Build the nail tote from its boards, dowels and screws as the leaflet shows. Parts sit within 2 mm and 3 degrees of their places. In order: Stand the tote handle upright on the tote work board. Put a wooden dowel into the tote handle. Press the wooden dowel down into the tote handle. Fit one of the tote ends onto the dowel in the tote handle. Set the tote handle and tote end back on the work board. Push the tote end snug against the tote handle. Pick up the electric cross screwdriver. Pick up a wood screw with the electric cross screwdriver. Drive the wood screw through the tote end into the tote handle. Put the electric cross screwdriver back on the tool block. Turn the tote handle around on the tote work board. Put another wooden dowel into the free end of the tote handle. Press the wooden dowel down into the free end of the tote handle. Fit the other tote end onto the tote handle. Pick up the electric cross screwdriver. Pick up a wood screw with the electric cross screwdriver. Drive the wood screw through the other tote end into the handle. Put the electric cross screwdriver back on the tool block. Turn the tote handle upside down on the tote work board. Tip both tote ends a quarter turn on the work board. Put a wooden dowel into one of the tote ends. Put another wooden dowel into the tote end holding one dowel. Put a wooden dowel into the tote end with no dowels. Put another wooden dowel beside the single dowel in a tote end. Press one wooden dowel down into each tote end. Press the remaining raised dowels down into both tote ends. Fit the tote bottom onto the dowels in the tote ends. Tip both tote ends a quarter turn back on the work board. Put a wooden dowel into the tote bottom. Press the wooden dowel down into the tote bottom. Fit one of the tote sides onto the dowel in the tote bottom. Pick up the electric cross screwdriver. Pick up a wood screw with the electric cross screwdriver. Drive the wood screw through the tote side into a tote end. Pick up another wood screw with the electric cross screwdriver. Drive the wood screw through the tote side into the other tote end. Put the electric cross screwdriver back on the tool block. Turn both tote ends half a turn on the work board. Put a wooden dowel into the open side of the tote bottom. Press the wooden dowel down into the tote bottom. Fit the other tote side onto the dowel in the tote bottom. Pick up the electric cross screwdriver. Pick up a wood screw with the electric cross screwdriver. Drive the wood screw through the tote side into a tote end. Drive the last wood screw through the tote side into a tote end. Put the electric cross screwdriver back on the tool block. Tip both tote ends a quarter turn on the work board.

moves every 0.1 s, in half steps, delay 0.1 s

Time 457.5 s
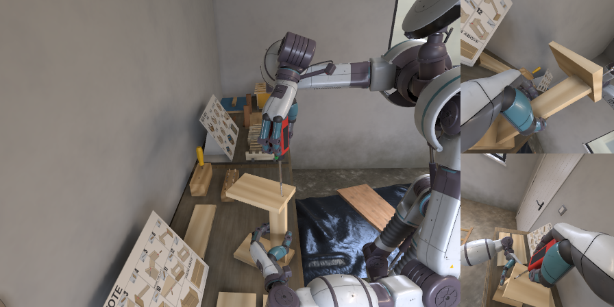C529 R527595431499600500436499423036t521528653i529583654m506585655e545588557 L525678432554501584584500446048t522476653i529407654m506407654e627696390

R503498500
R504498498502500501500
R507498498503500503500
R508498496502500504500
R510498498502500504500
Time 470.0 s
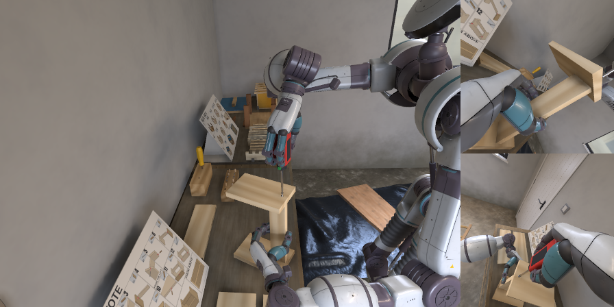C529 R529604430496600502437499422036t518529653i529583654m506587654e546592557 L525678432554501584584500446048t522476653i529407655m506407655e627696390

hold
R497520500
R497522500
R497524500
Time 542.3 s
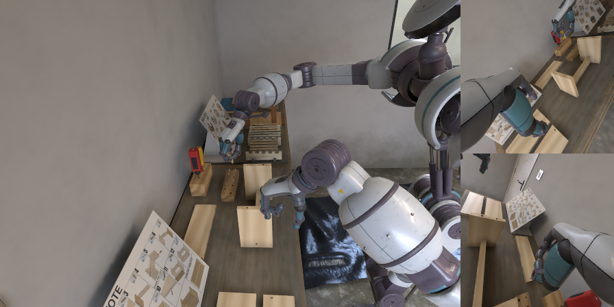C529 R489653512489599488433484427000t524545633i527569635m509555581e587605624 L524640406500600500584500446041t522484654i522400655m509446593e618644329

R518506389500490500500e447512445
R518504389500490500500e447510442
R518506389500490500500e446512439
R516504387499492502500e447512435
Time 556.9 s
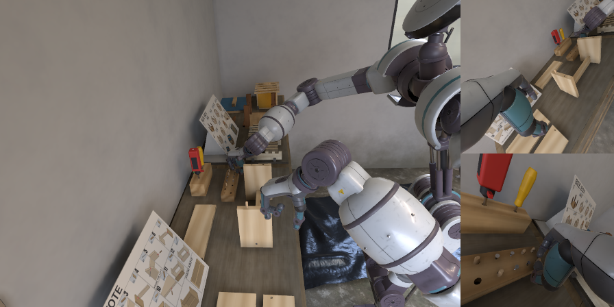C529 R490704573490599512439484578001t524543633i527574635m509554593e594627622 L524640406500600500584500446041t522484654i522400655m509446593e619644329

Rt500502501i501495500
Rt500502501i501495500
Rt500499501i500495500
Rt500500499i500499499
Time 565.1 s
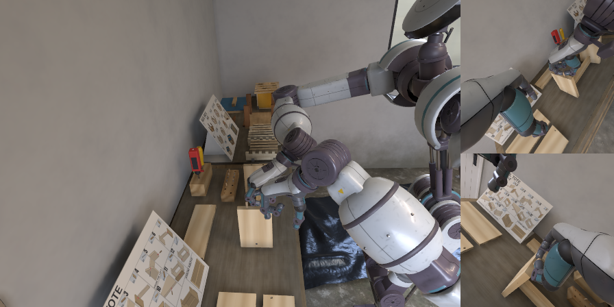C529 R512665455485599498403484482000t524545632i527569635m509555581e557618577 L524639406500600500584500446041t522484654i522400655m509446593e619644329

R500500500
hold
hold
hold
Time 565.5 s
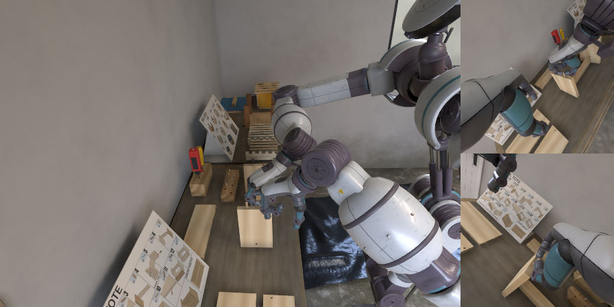C529 R512665455485599498403484482000t524545632i527569635m509555581e557618577 L524640406500600500584500446041t522484654i522400655m509446593e619644329

hold
hold
hold
Rt500502499m500501499
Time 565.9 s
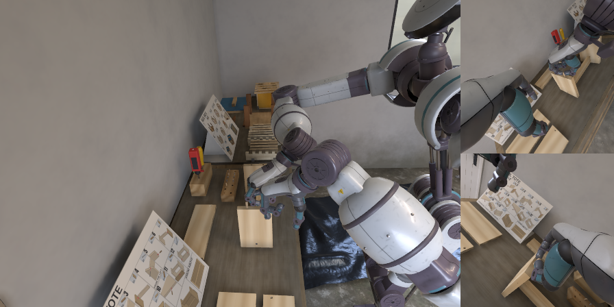C529 R512665455485599498403484482000t524545632i527569635m509555581e557618577 L524639406500600500584500446041t522484654i522400655m509446593e619644329

Rt500501500i500498500
Rt500499500i500500501m500499500
Ri500501500m500499501
Rt500499500
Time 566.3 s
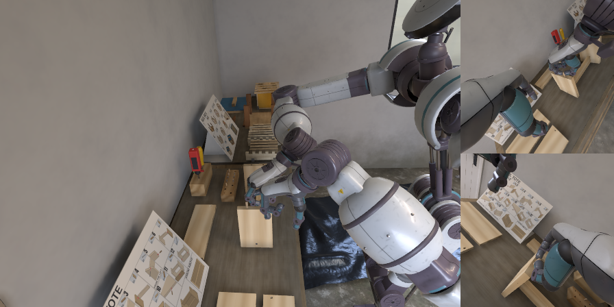C529 R512665455485599498403484482000t524544633i527569636m509555581e557618577 L524639406500600500584500446041t522484654i522400655m509446593e619644329

Rt500499500i500501499
Rt501498500i500502500
Rt500494500i499506500m500500501
Ri499508499m500500506
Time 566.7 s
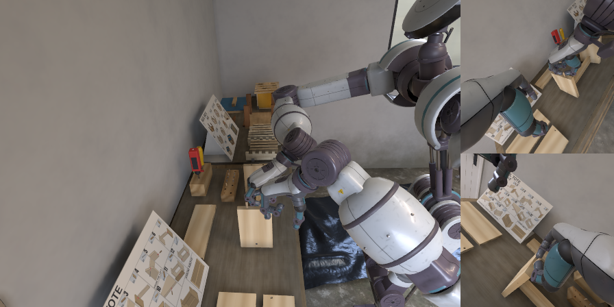C529 R512665455485599498403484482000t524543633i527571636m509554581e557618577 L524640406500600500584500446041t522484654i522400655m509446593e619644329

Ri499506500m500500508
Rt500499501m500500508
R500494500m500500506
R500484500
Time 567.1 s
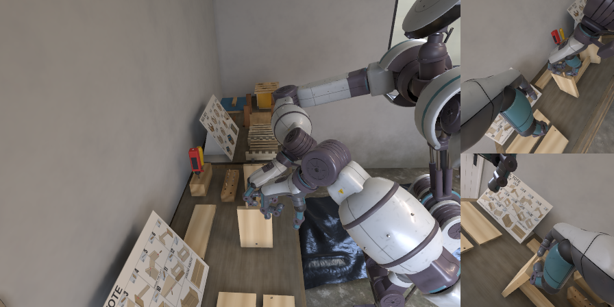C529 R512665455485599498403484482008t524538633i526578635m509554590e557618577 L524639406500600500584500446041t522484654i522400655m509446593e619644329

R497470503
R496460512500498500500
R490460535500496500500
R482466560500492500500e521470566
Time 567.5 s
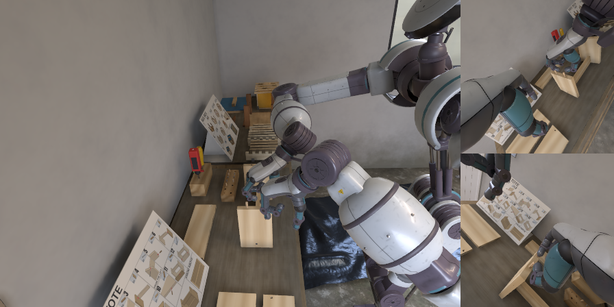C529 R512659456484599497403484482007t524538634i526578636m509554592e556616578 L524639406500600500584500446041t522484654i522400655m509446593e619644329

R474478587500490500500e537470588
R469484603500488500500e549472601
R468488610500488500500e560476604
R467490612498488499500e564476603
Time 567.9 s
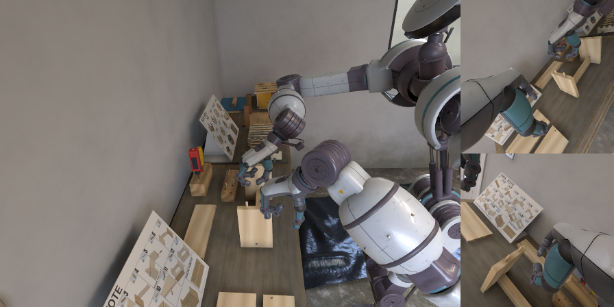C529 R507654474484599497405484475007t524538634i526578636m509554592e563610594 L524639406500600500584500446041t522484654i522400655m509446593e619644329

R466490609498488499500e567476595
R465490610498488499500e568476588
R466492609500488500500e569474581
R466498609500488500500e568478572
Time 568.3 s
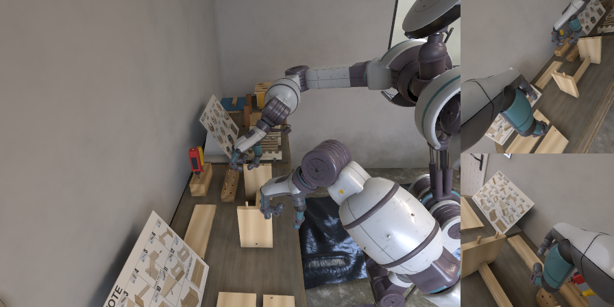C529 R500652496485599495407484467007t524538634i526578636m509554592e576606613 L524639406500600500584500446041t522484654i522400655m509446593e619644329

R469512603500488500500e565486563
R468528600498488499500e561494555
R472550596498488499500e556502545
R472560593500488500500e551506539
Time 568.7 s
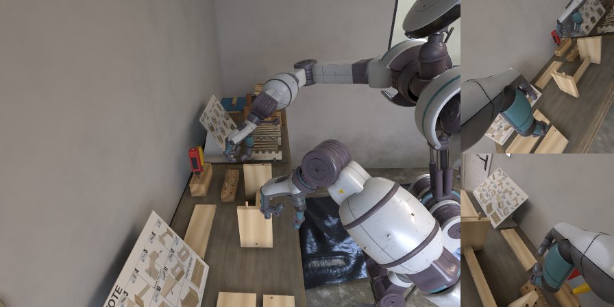C529 R494656516486599494410485459007t524538634i526578636m509554592e589602625 L524640406500600500584500446041t522484654i522400655m509446593e619644329

R471562590499488502500e545506531
R471564590499488502500e538506526
R473566591498490499500e534504522
R472566593500490500500
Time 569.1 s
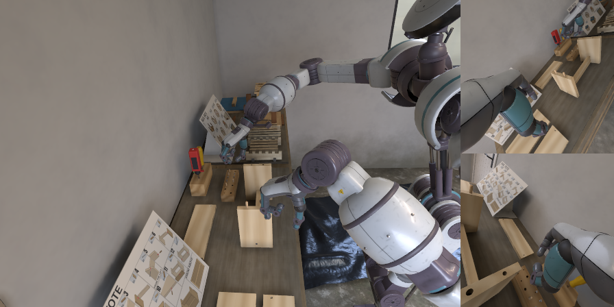C529 R488668535486599493414484451007t524538634i526578636m509554592e598603632 L524640406500600500584500446041t522484654i522400655m509446593e619644329

R473564591500488500500
R473566591500488500500
R473564588500488500500
R474564584500490500500
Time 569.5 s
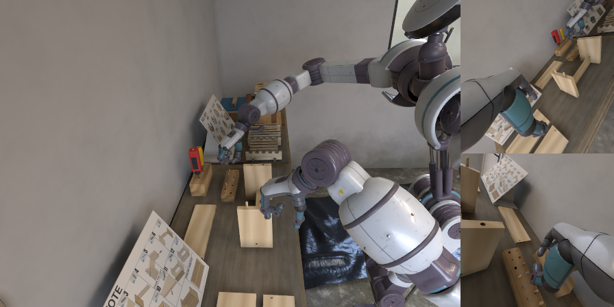C529 R483681553487599492418484444007t524538634i526578636m509554592e602605635 L524639406500600500584500446041t522484654i522400655m509446593e619644329

R480564566500492500500
R486560546500494500500e498526493
R491550524e496520492
R497534510e497514495
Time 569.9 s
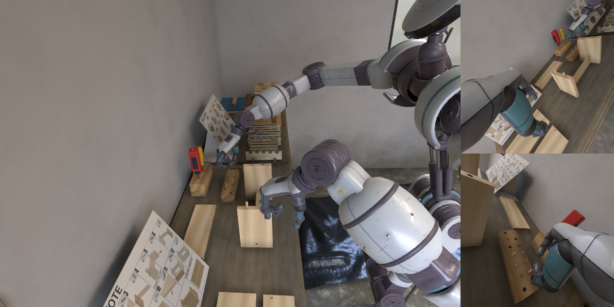C529 R479694565488599490422484440007t524538634i526578636m509554592e603610634 L524639406500600500584500446041t522484654i522400655m509446593e619644329

R500518503e500508497
Re500502500
hold
hold
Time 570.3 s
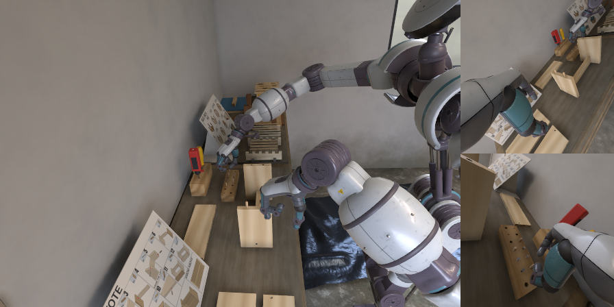C529 R479697566488599491422484440007t524538634i526578636m509554592e602612633 L524639406500600500584500446041t522484654i522400655m509446593e619644329

hold
R498500499
hold
R498500499
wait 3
R500506500
R500514500
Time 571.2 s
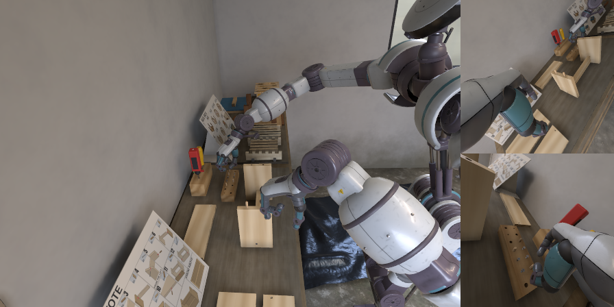C529 R479697566488599491422485440007t524538634i526578636m509554592e602612633 L524639406500600500584500446041t522484654i522400655m509446593e619644329

R500520500
R500522500
R500522500
R502520501
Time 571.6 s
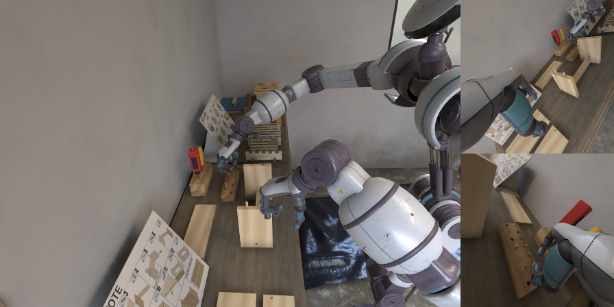C529 R479701566488599491422485440007t524538634i526578636m509554592e602613632 L524639406500600500584500446041t522484654i522400655m509446593e619644329

R500514500
R500510500
R500506500
hold
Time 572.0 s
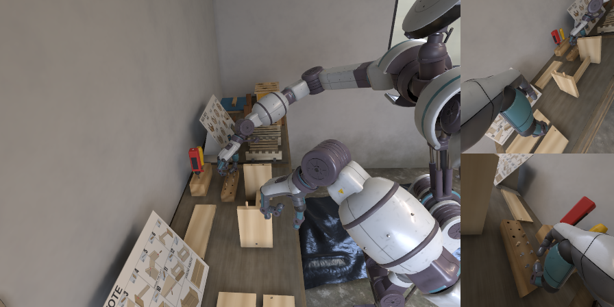C529 R479704566488599491422485440007t524538634i526578636m509554592e602615632 L524639406500600500584500446041t522484654i522400655m509446593e619644329

hold
hold
hold
R502500501
hold
R502500501
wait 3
R500502500
R500504500
